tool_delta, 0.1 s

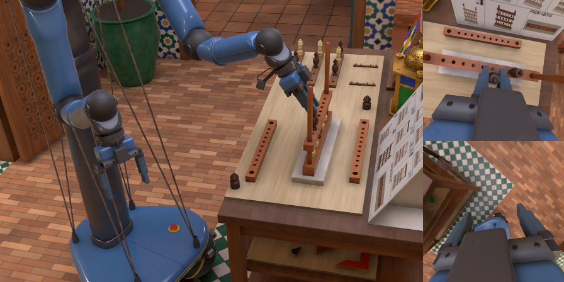R -296 923 1201, 16 96 -25, -84 0 -54, 94. L 210 864 1432, 50 85 -17, -31 0 -95, 21. Base. Camera 1890, -5 55 83, 100 8 0

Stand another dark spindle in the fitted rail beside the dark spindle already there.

R500500499 L512499512499501501479 B500500500
